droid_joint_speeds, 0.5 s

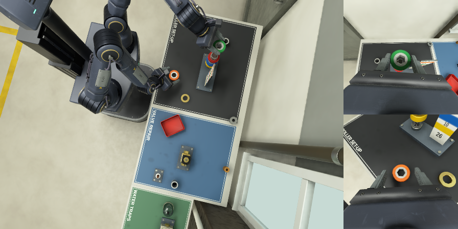R joints -68 54 -48 135 -45 -44 35, 380 38 45, 44 55 -71, 78 -63 0, 78. L joints 20 18 46 100 -63 42 46, 567 150 282, 70 -8 -71, -12 -99 0, 57. Torso joints 464. Base. Camera 451 -285 1252, -2 9 -100, 97 23 0

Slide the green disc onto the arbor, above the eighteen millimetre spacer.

[0.00, 0.00, 0.00, 0.00, 0.00, 0.00, 0.00, 0.29, -0.02, 0.03, -0.06, 0.07, -0.11, -0.07, 0.11, 0.53, 0.000, 0.000, 0.000, 0.000]
